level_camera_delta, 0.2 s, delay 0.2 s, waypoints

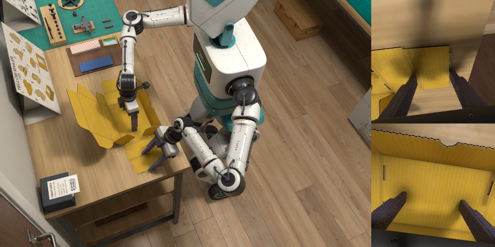R -190 1408 900, -5 100 -2, 40 0 -92, 114. L -94 1405 689, -54 82 -19, 40 5 -91, 70. Base. Camera 1424, 4 85 53, 100 -5 0

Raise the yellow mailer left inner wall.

R501513501500500500501 L497488505503501501499 B500500500
